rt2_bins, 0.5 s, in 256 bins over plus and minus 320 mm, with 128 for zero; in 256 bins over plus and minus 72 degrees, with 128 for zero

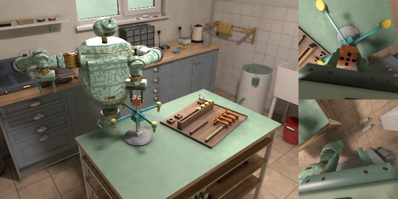R 334 -394 275, -1 0 -100, 1 -100 0, 60. L 581 77 257, 1 0 -100, -44 -90 -1, 47. Base. Camera 1763 -230 904, -84 27 -47, 31 95 -1

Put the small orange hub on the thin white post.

0 128 128 128 128 128 128 116 128 128 137 128 128 128 169 128 128 128
